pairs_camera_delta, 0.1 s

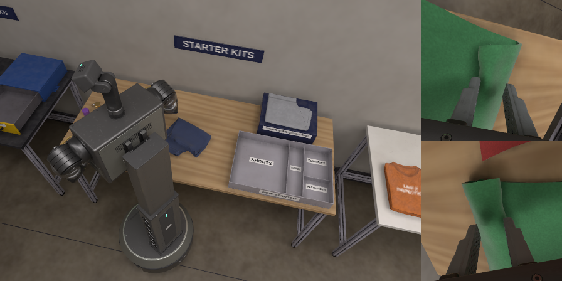R -654 -71 2018, -52 41 75, 83 45 33, 30. L -688 61 1918, -52 42 74, -83 -45 -33, 30. Base. Camera 1681, 5 -58 -81

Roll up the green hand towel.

R: position x=-11 y=-7 z=-5 rotation rx=-1.5 ry=+5.9 rz=-4.3 grip=+3 | L: position x=-11 y=-5 z=-4 rotation rx=-1.6 ry=+5.5 rz=-4.0 grip=+3 | base forward=+0 left=+0 turn_left=+0.0
